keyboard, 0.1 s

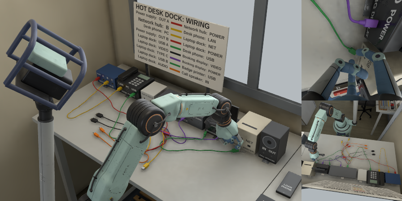R 271 1139 1237, 27 96 11, 88 -30 38, 31, tips 0 29 102, 19 10 146, -18 10 147. Base. Camera 1179, -4 58 81, 100 7 0

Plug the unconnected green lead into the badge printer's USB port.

> f2 e1 l1 x1
